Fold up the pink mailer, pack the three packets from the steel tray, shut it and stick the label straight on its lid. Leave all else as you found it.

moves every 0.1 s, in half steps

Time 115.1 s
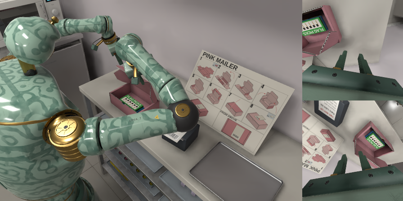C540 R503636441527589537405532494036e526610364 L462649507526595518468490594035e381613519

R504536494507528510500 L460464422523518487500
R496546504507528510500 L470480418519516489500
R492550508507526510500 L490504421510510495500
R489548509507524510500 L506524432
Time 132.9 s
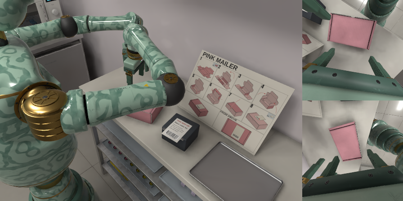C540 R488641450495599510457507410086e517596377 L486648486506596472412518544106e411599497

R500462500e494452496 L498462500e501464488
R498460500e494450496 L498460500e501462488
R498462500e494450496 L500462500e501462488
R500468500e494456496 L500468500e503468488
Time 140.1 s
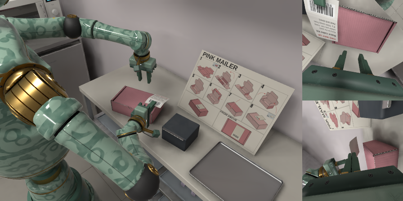C540 R505663440544505590498600496000e498631328 L496655472506599513410500543037e422593479

R417512558e473544559
R424512542 L498500498
R440510529
R467508514
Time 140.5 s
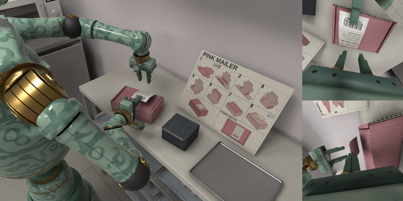C540 R490665451543505590498600496000e492639338 L496655471506599513410500543037e422593479

R488502505
hold
hold
R496512500 L498528498
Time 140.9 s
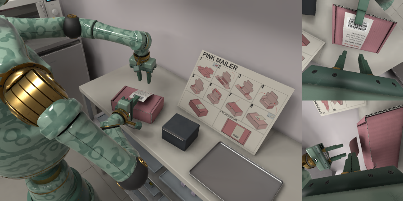C540 R488666451543505590498600495000e491640339 L496655471506599513410500543037e422593479

R492526502 L498558496
R494532502 L498572494
R498528500 L498568496
R498516500 L498556498
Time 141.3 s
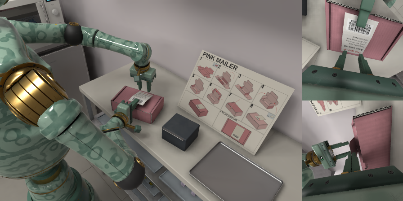C540 R487672452543505590498600496000e489642340 L496669471506599513410500543037e423600475

L498542498
L498530500
L498522500
L500518500
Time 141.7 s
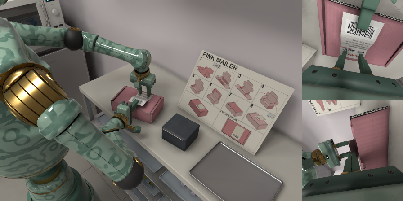C540 R487672452543505590498600495000e489642340 L496675470506599513410500543037e423604473

hold
R500500498500500502500
hold
hold
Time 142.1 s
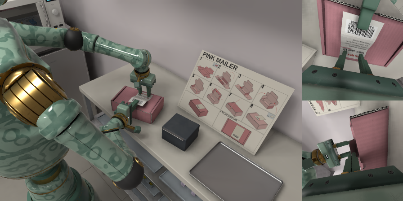C540 R487672452543506590498600495000e489642340 L496675470506599513410500543037e423604473

R500496500502500502510
R500492500
hold
R500498498500500500500
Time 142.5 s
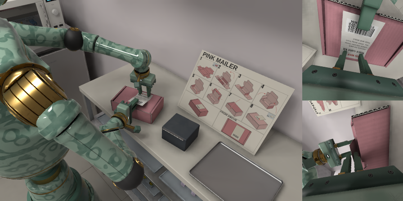C540 R487671451543505590498600495010e489642340 L496675470506599513410500543037e423604473

R493496482
R490492463
R515486449e518476455
R545480442500500500508e533460448 L498514500
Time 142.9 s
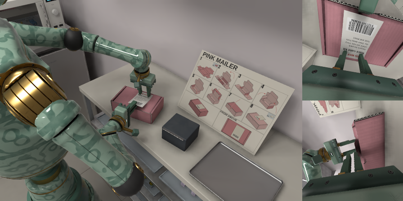C540 R486670444543506590498600495010e490640334 L496675470506599513410500543037e423604473

R571476444e539448444 L500498500
R581474448502500500516e537444446 L496484494
R583464450e535440450 L482480465
R583458452500500498516e531436452 L467490440
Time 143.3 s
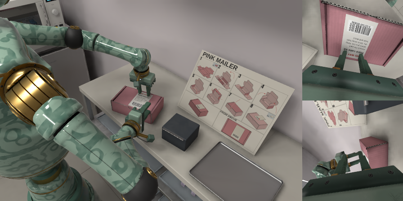C540 R503664433543505590497600495034e498628322 L495673468506599513410500543037e422603476

R581458454e526436455 L475506453
R578460458500500500510e520440461 L491516481
R564468465e514450469 L500522498
R549474475 L500520500
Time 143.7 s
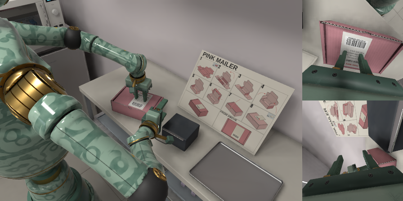C540 R519656424543506590497600495060e503615313 L492675461506599513410500543037e421604476

R527486485 L498514500
L498512500
L498496500
L494480496
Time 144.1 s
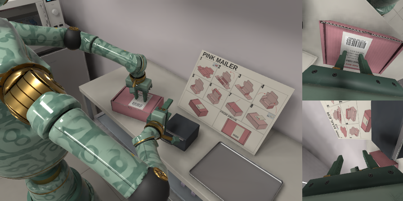C540 R523654422543506590498600495060e504613312 L492675461506599513410500543037e421604476

L484478467
L471490442
L476506455
L491518483
